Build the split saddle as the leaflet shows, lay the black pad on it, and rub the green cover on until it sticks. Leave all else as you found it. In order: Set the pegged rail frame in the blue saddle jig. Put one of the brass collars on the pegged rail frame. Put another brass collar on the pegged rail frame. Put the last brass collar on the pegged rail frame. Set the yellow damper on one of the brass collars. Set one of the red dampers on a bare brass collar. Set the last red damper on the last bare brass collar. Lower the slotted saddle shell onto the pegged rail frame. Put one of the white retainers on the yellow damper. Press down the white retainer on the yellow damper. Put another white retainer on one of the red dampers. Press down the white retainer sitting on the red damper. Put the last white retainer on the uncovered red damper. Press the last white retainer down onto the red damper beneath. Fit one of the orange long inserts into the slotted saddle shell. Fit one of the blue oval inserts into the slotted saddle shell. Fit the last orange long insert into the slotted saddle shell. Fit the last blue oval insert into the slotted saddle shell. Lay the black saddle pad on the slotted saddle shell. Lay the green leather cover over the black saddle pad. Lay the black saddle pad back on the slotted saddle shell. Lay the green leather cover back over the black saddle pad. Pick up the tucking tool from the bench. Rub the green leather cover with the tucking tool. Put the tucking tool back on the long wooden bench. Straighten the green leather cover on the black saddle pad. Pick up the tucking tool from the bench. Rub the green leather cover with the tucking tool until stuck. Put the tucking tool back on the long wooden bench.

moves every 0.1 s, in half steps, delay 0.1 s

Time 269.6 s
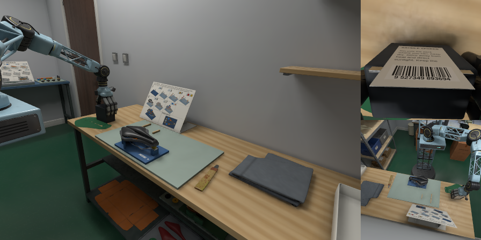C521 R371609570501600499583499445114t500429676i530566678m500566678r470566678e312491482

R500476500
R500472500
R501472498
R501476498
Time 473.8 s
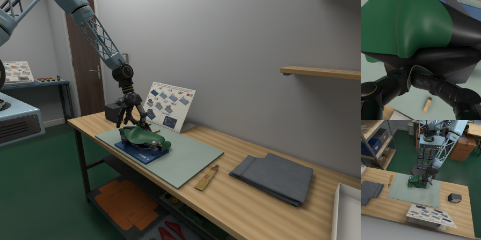C521 R448597483527595486415530543000t500478679i530624657m500496662r470625657e371436463

R509500496512500526500e602468451
R509500496515500529500e604472448
R507498497516500531500e605478446
R509498496517500532500e604484445
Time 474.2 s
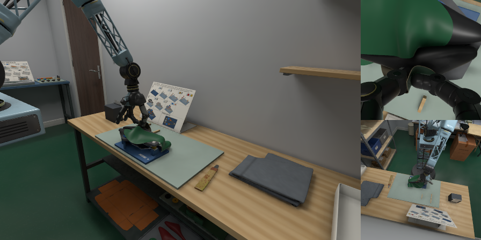C521 R449596482509599495411511545000t500478679i530624657m500496662r470625657e390430453

R509500496517500532500e599492449
R508498498517500532500e593498450
R507500500513500525500
hold
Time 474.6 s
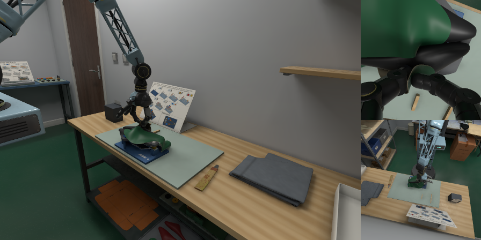C521 R451595481490599504411489545000t500479678i530624657m500496662r470625657e405428445

hold
hold
R503506499507500511500
R507504497512500522500
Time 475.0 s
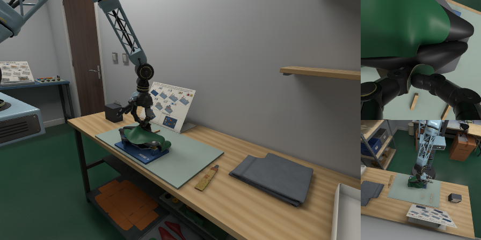C521 R451594481487599506412485545000t500479679i530624657m500496662r470625657e408428443

R510504495517500530500
R509504496517500532500
R509502496517500532500
R509504496517500532500
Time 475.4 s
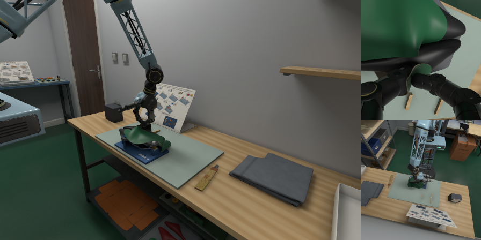C521 R453594480467593516417463543000t500479678i530624657m500496662r470625657e424432434

R509504496517500532500
R508504498515500529500
R504504500510500518500
hold
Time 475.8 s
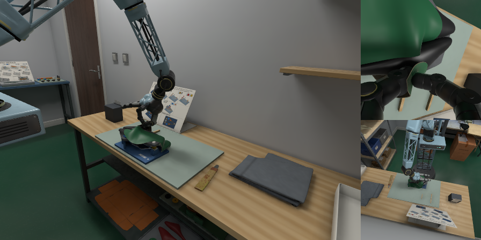C521 R455593480452584524425446539000t500480678i530624657m500497663r470625657e436437428

hold
R502506501506500509500
R506506499509500515500
R509506496510500518500
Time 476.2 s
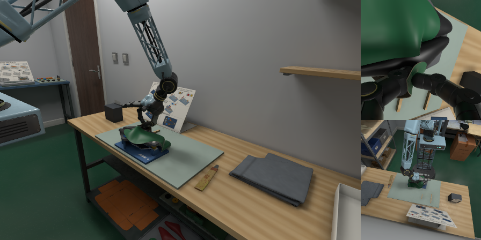C521 R455593480447581527428441537000t500480678i530624657m500497663r470625657e440440427

R509506496510500518500e538532489
R509504496509500515500
R509504496509500513500
R507504497505500508500
